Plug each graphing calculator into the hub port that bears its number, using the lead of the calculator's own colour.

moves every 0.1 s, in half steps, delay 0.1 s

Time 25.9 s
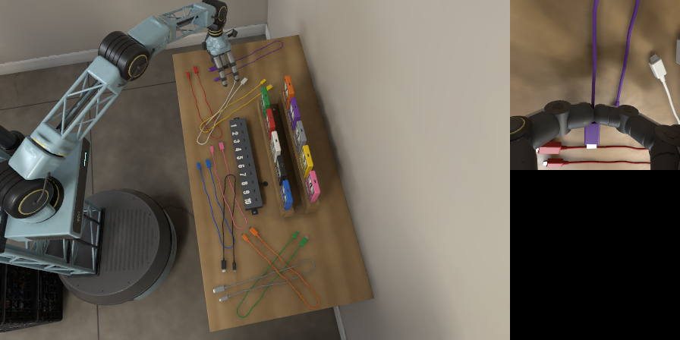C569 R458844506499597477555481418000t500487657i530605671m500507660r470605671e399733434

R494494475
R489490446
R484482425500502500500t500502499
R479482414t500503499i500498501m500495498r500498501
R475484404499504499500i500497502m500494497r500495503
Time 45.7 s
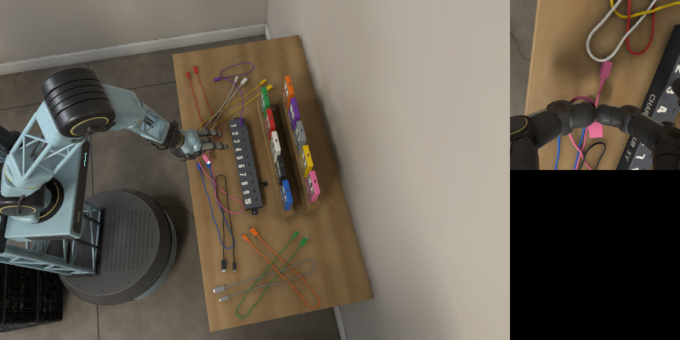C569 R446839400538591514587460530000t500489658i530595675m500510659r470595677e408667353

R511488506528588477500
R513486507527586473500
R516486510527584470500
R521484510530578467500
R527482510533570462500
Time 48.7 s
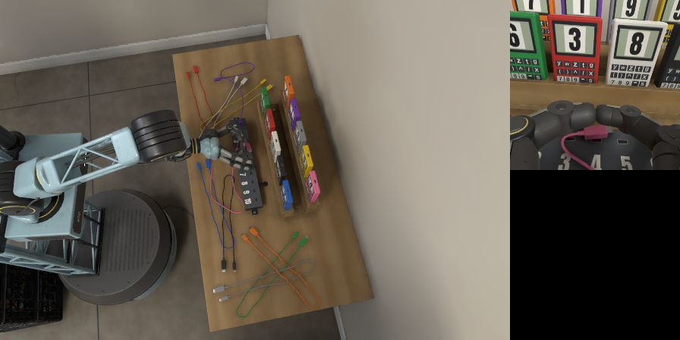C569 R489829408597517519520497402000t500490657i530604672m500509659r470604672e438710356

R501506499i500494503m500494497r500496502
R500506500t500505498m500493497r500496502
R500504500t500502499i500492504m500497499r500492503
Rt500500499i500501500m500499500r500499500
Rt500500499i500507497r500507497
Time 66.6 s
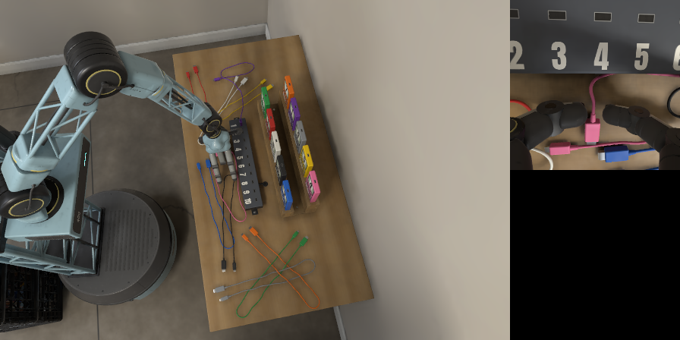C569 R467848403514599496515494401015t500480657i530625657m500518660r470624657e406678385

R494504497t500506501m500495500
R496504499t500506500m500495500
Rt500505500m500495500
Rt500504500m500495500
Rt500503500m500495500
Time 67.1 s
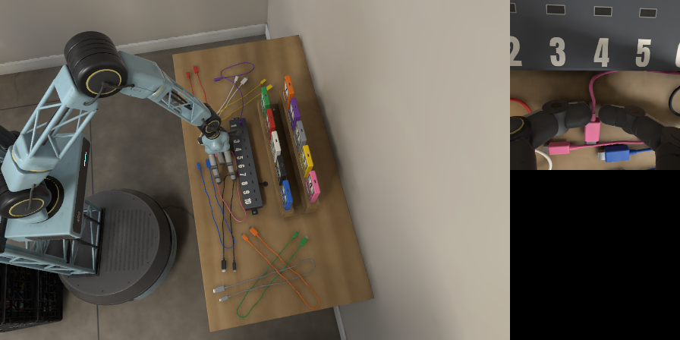C569 R467848403514599496515494401005t500485658i530625657m500513660r470624657e406678386

Rt500504500m500495500
Rt500504500
Rt500502498i500499501m500497498r500499501
Rt500503497i500493506m500494496r500497503
R500496500t500504496m500492494r500494505
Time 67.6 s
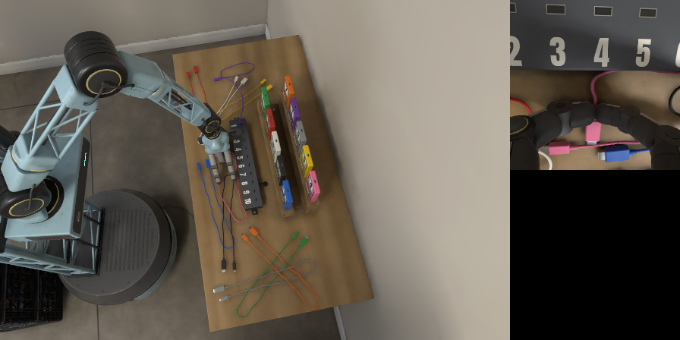C569 R467848403514599496515494401000t500488659i530624657m500509661r470624657e406678386

R500492500497500500500i500492506m500492495r500492506
R500488500490500499500i500492506r500492506
R499486501486500497500t500505497i500492506r500492506
R499486501486502497500i500492505m500491495r500492505
R501486501486502497500i500492505r500492505
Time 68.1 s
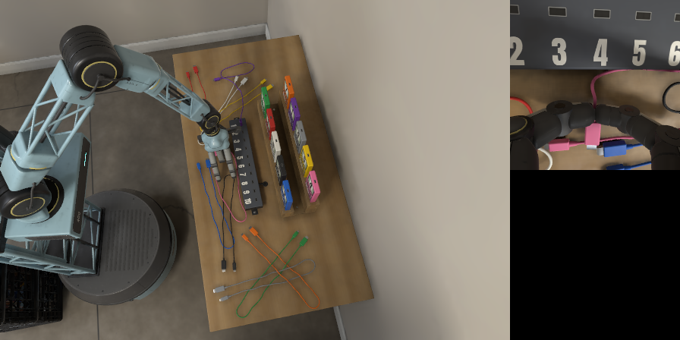C569 R466846403515598490515488402000t500488658i530613666m500508660r470614665e403678391

R500492500490502499500i500492505r500492505
R499498501i500492505r500493504
R501500499499500499500i500492504r500493504
Ri500494503r500494504
hold
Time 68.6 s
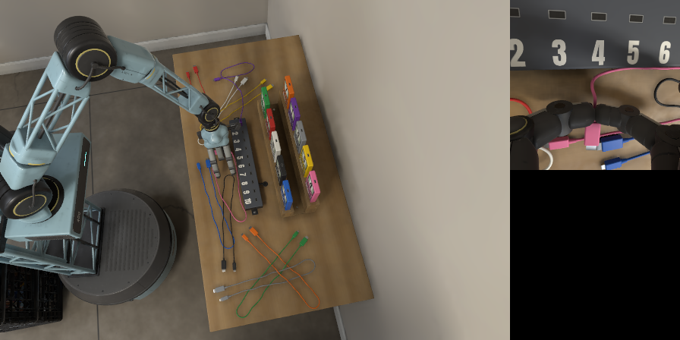C569 R467844403516597484514481403000t500488658i530600674m500508660r470603672e398678397

Ri500496502r500494503
R496500499
R476498493501498501500
R460494486503492500500
R470480484507480490500
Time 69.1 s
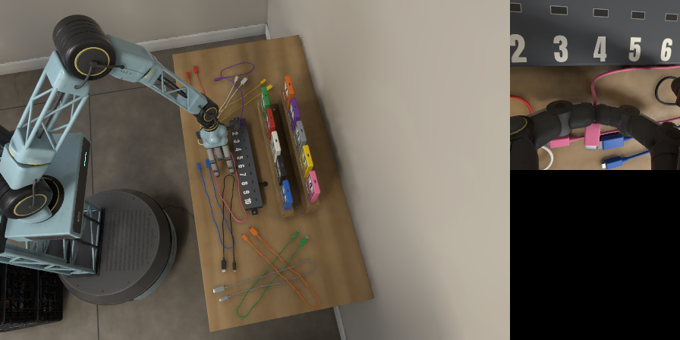C569 R465844403516597484515481403000t500488658i530595676m500508660r470595676e397677397

R489468489511470480500
R500470494517472472500
R501480496520478466500
R501486499521480465500
R504484499523478466500
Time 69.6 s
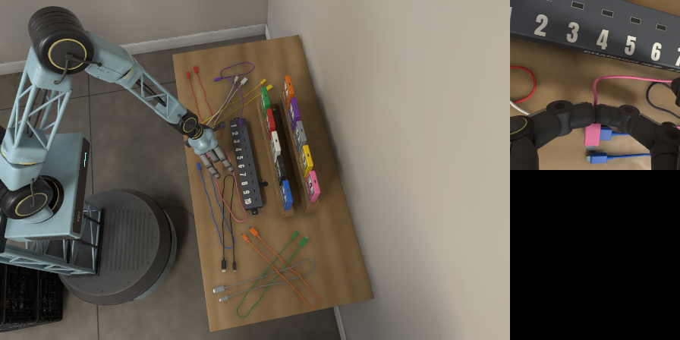C569 R462838401537593500533488406000t500488658i530595677m500508660r470595676e387669397

R507484496524478465500
R508486497525482466500
R508488500525486466500e523540528
R513486499525492463500e530552535
R513484501527498462500e537564540
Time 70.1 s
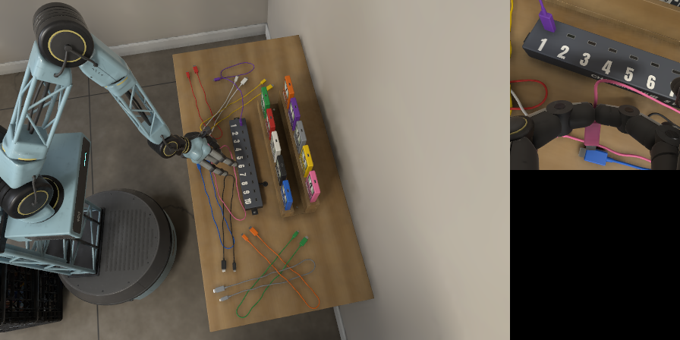C569 R464834401561574527546494412000t500488658i530595677m500508660r470595676e387674404

R514484500525506460500e535572547
R517484500525514460500e528580554
R520484503523520460500
R520486506518524459500
R523490506516524459500
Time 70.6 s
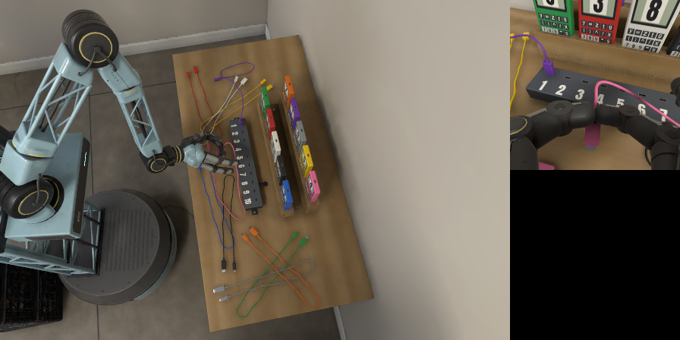C569 R468828402584541535539498408000t500488658i530595677m500508660r470595676e394691415

R527492507514524458500
R538496507511522458500e511598548
R549500510508518458500e514602542
R561508513506512469500e521580524
R568516514e525548503
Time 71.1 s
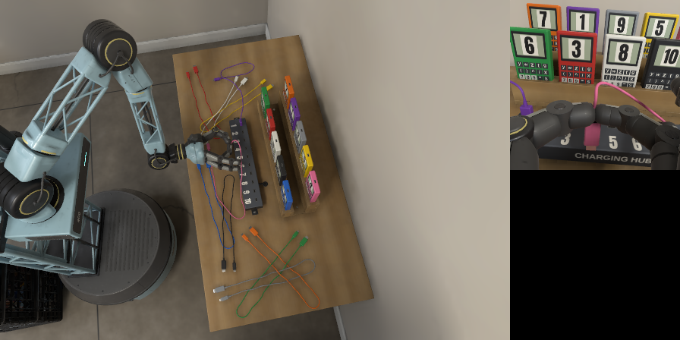C569 R478824404598503520520497402000t500488658i530595677m500508660r470595676e397714427

R559518511501502496500e523528494
R544516507e517520494
R524512504
hold
hold
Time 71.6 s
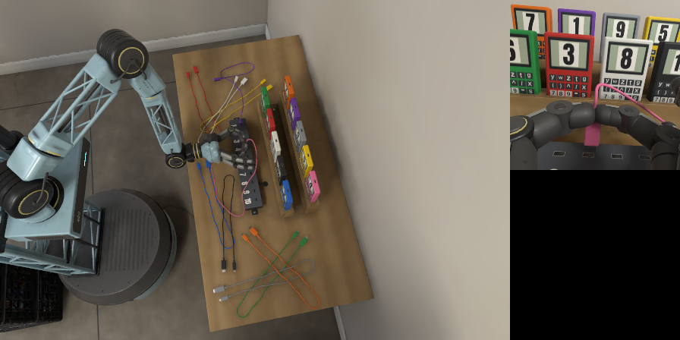C569 R491828406598496517517497402000t500488658i530595677m500508660r470595676e402722427

R500500500
hold
R499504501
R497508503
R497510503
R501508501
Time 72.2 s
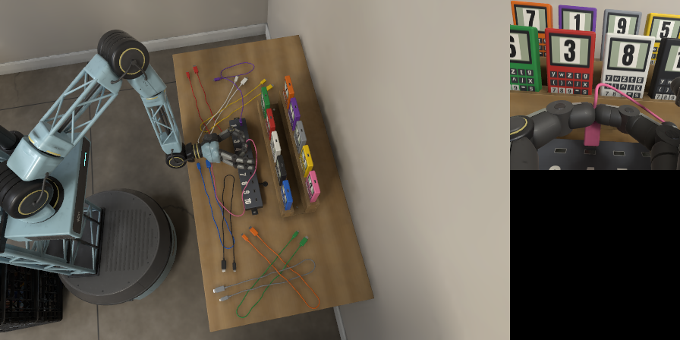C569 R491829407598497517517497402000t500488658i530595677m500508660r470595676e402722428

R506506500
R506506500
R503506500
R501506499
R500506500
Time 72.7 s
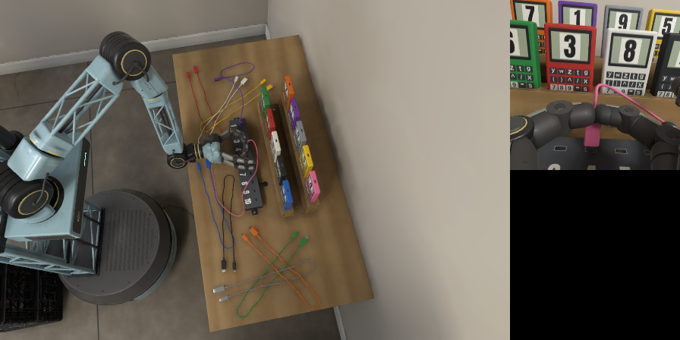C569 R492831407598496517517497402000t500488658i530595677m500508660r470595676e403724428

R500504500
hold
hold
R496504499t500506496i500500499m500490494
R494506497t500507496m500487493
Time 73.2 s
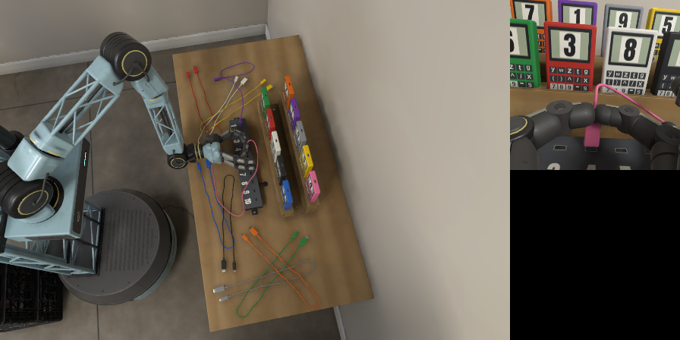C569 R492831407598496517517497402000t500488658i530595677m500508660r470595676e403725428

R494512497t500508495m500487492
R494518497i500501500
R496522499m500487492
R497522500
R499526499
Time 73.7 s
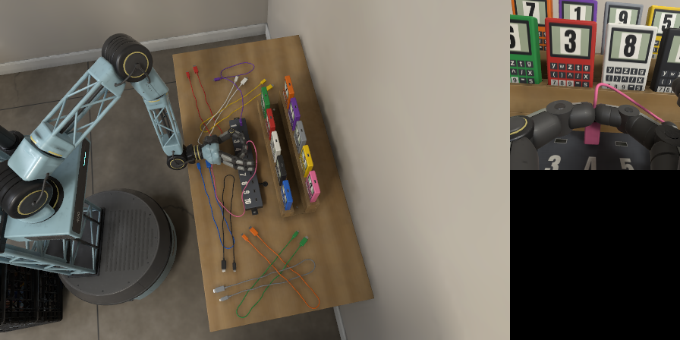C569 R491833407598496517517497402000t500488658i530595676m500508660r470595676e404727428

R499528499500502503500
R499528499
R499526499
R499516499e494510506
R499506499
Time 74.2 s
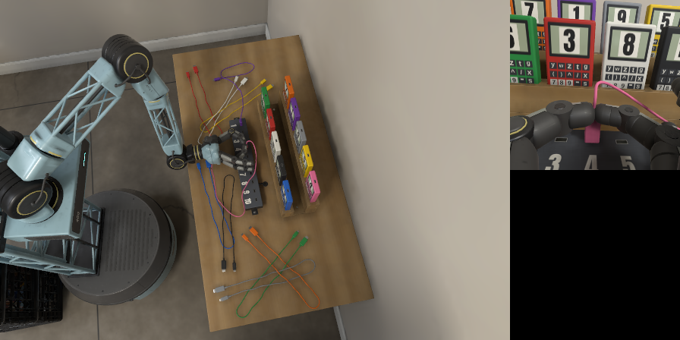C569 R490833407599496517516498401000t500488658i530595676m500508660r470595676e404727428

R499504499
hold
hold
R499500499t500507495i500502499m500488492r500502499
R499496499t500501497i500514493m500497496r500513493
R499494499t500494500i500523486m500507499r500521488
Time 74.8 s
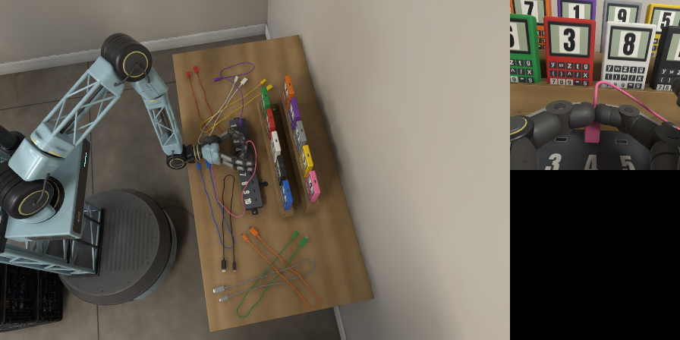C569 R490833407599497516516498401000t500488658i530595676m500508660r470595676e403726428

Rt500492500i500521486m500510500r500523486
R493498499t500492501i500515488m500510501r500518487
R483500497i500510492
R469496494
R456494493t500499500e486498511
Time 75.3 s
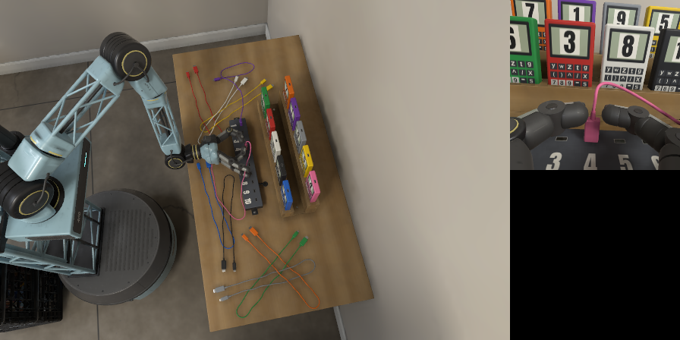C569 R489832406599497516516497401015t500480658i530622659m500518660r470623659e403725428

R449486492e480494514
R445480490501500501500e477482511
R452472492510498513500e470448501
R460464494518496527500e472410480
R467462496521498533500
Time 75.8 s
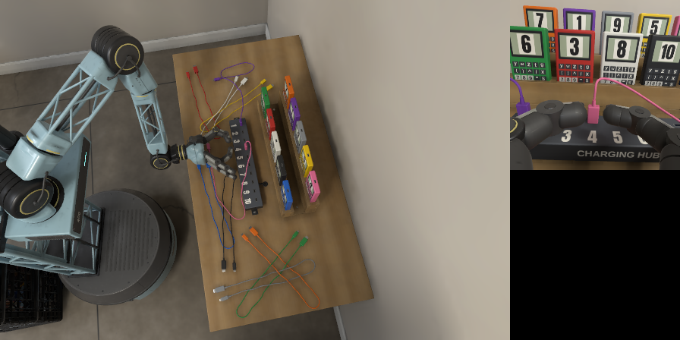C569 R475828404599500517517501401017t500479658i530625657m500519660r470625657e397719430

R477468497523504537500
R486476500524508538500
R487478501524512538500
R487486501525516542500e473390422
R483492503527522547500
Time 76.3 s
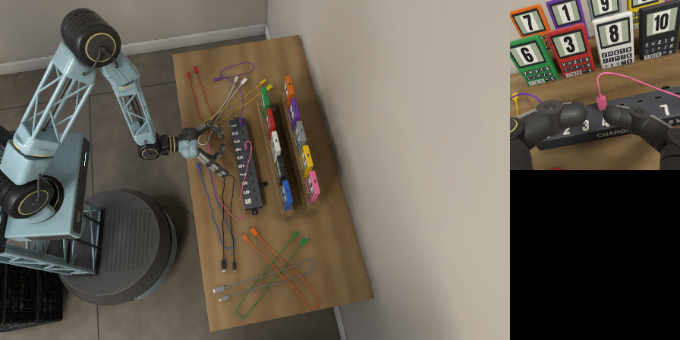C569 R469821404595528516508528404017t500479658i530625657m500519660r470625657e393689414

R480500503530526549500
R479508501531530554500
R479518501530530558500
R476524501528528557500
R476526501525524557500
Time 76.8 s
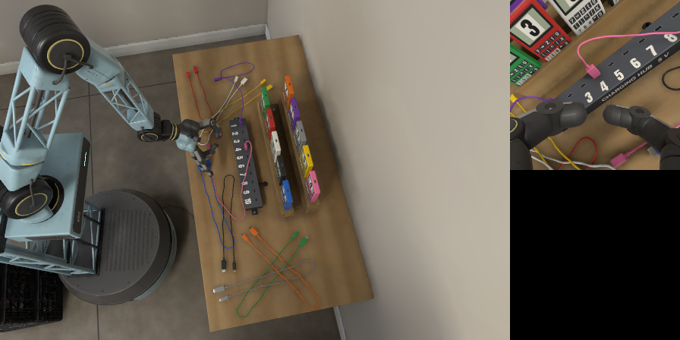C569 R462824405573568508462550422017t500479658i530625657m500519660r470625657e387664388

R479526501520520557500
R483522500514516557500
R486520500511514554500
R489516500507514552500
R492512500504516549500e506518528
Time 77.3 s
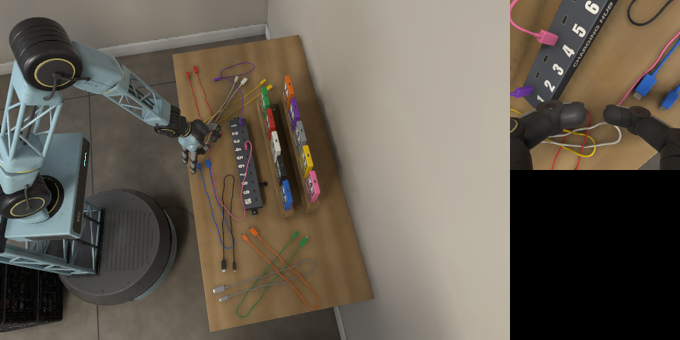C569 R456830405538592511430536438017t500479658i530625657m500519660r470625657e389660378

R493510501501518549500
R494512497497520548500
R496516499496520541500
R497524500496518533500
R499530499497512520500
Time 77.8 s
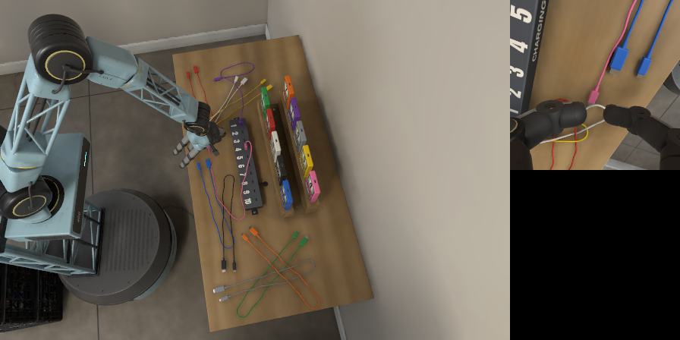C569 R453833406498599510412502453017t500479658i530625657m500519660r470625657e392667388

R499536499
R497528500
R500512500500500500500
hold
hold
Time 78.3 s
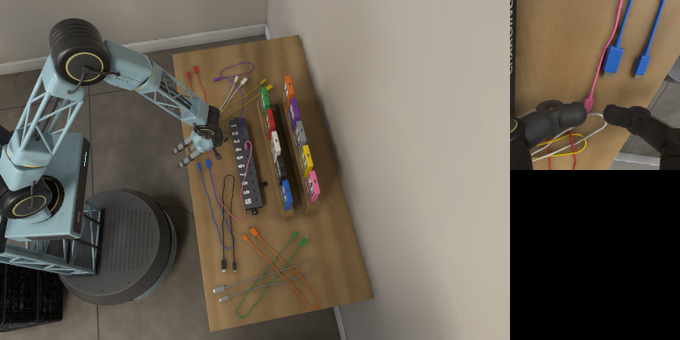C569 R452840406489599509410494458017t500479658i530625657m500519660r470625657e398674391

R500504500
R500520503500504500500
R500538506500508500500
R500542506
R500536503
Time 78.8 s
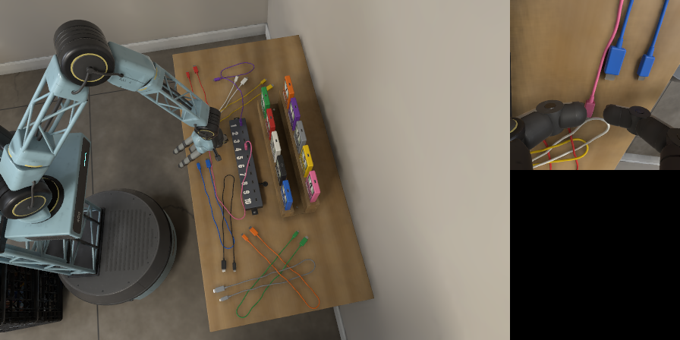C569 R452844406489599509408493460017t500479658i530625657m500519660r470625657e400677392

R500526500
R500520500
R500514500
R500508500
hold
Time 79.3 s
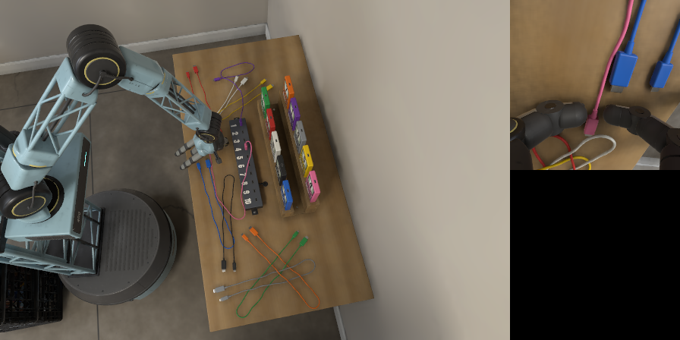C569 R452851407489599509408494461016t500480657i530625657m500519660r470625657e404681394

hold
Rt500500501m500498500
Rt500504501m500495500
hold
Rm500495500
Rt500503501m500495500
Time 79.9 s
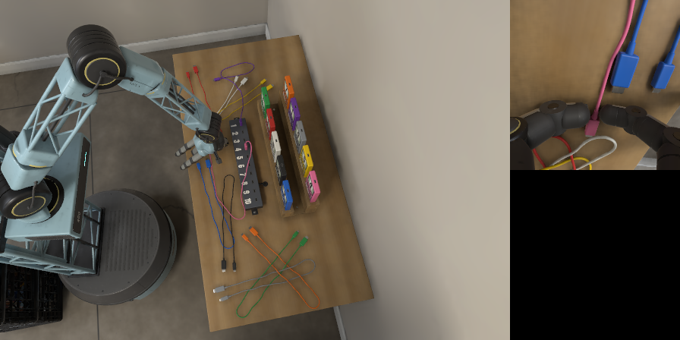C569 R452851407490599509408494461008t500483656i530625657m500515660r470625657e404681394

Rm500495500
Rt500503501m500495500
Rt500503501m500496500
Rt500503501
Rt500499500i500499501m500498499r500499501
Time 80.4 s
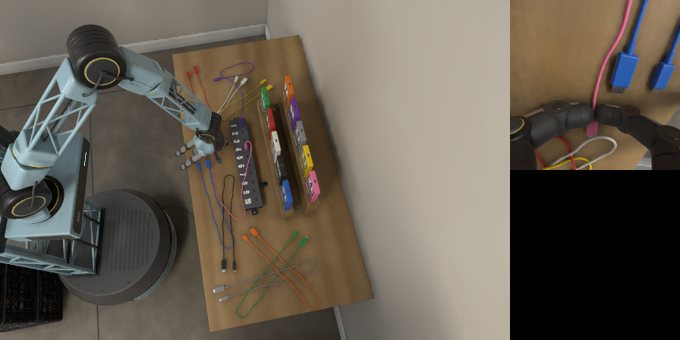C569 R452851407490599509408494461000t500486657i530625657m500509660r470625657e404681394

Rt500502499i500494505m500494497r500495504
Rt500504498i500493506m500491495r500493506
Ri500493506r500492506
R499496499i500492506r500492506
R499488499499500504500i500492506r500492506
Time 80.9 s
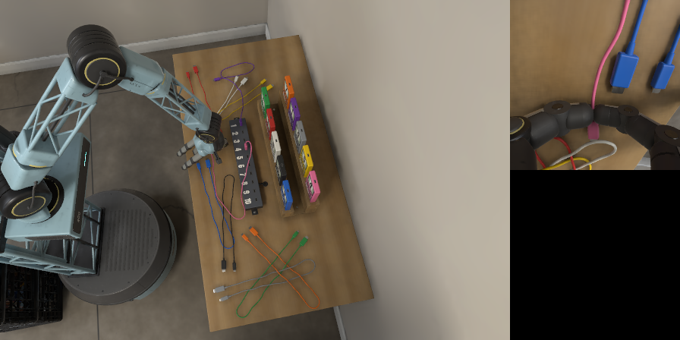C569 R452851407490599509408494461000t500486657i530618663m500507659r470617663e404681394

R500480500497500508500i500492506m500493497r500492505
R501476501496498513500t500502499i500492505m500496498r500492505
R503476503494498514500t500502500r500492505
R503476500494498514500i500498501r500494504
R500484500i500498501r500497502
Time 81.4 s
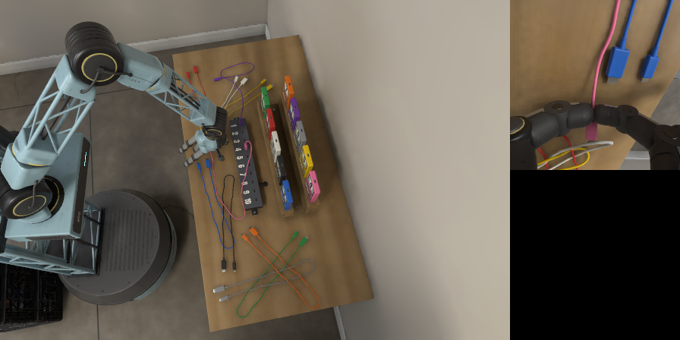C569 R452845407480598506410484460000t500486657i530606671m500507660r470605671e402681396

R501494499t500502499i500498501m500496498
R501500499499500501500r500501499
hold
hold
hold
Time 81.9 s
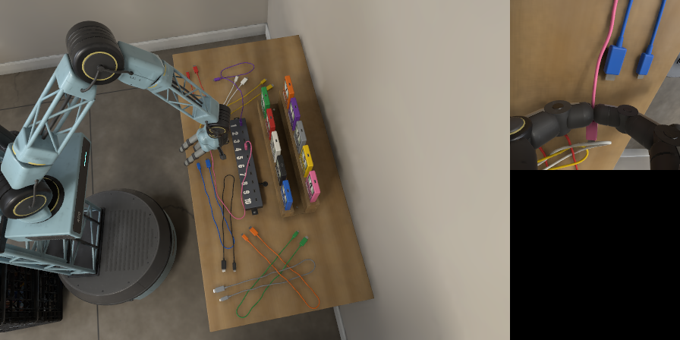C569 R452844407477597504410481460000t500487658i530604672m500507660r470604672e402682397

R506490477
R511478452
R520454426501502499500
R524436417501504496500
R525422415501512487500
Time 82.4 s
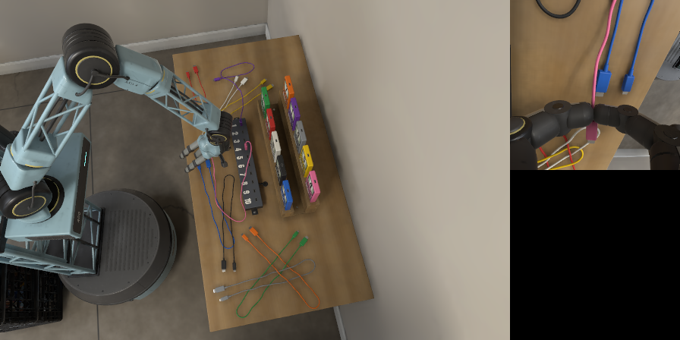C569 R455837395478597505410482461000t500487658i530604672m500507660r470604672e402678392

R524418422503518477500
R523414429506524469500
R521416434504526465500t500503498i500498501m500495497r500498501
R527418436503528463500i500495502m500494496r500496502
R533420439504530462500t500504498i500494503m500493496r500494503
